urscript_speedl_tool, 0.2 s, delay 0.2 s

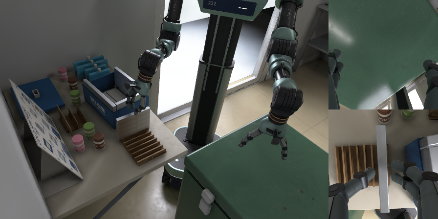R -81 789 893, -28 94 -19, -57 0 82, 25, tips 0 -22 145, 12 21 147, -12 21 146. L 404 720 632, 0 100 0, -96 0 27, 126, tips 0 75 145, 12 -74 147, -12 -74 147. Base. Camera 1806, 4 66 75, 100 -7 0

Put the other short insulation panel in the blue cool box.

speedl(in_tool([-0.020, -0.001, 0.056, 0.00, 0.00, 0.00]), a=5) # right
rq_move(206) # right
set_thumb([0.000, 0.010, 0.000]) # right
set_index([0.000, -0.011, 0.000]) # right
set_middle([0.000, -0.012, 0.000]) # right
speedl(in_tool([0.000, 0.000, 0.000, 0.00, 0.00, 0.00]), a=5) # left
rq_move(0) # left
set_thumb([0.000, 0.000, 0.000]) # left
set_index([0.000, 0.000, 0.000]) # left
set_middle([0.000, 0.000, 0.000]) # left
set_base([0.000, 0.000, 0.00])
